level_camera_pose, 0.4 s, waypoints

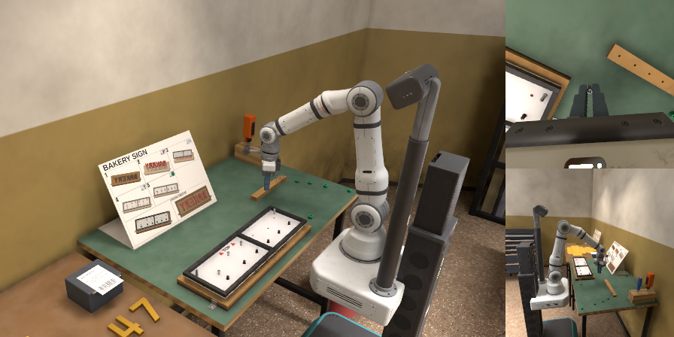R 103 846 1529, 0 100 1, 1 -1 100, 8. Base. Camera 1762, 3 45 89, 100 -6 0
R526711632500600501501499600008 B500500500

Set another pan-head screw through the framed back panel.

R518710596501600500486500599000
